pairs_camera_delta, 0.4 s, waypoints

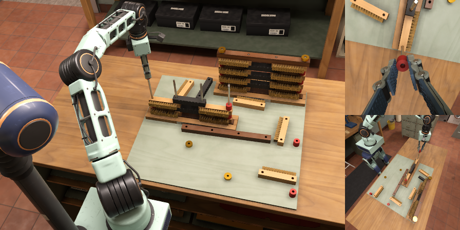R -102 -174 1534, 11 64 76, 19 74 -65, 21. Base. Camera 2131, -11 -64 -76

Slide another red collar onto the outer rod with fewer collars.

position x=+6 y=+40 z=+47 rotation rx=-0.1 ry=+0.0 rz=+0.0 grip=-21 | base forward=+0 left=+0 turn_left=+0.0
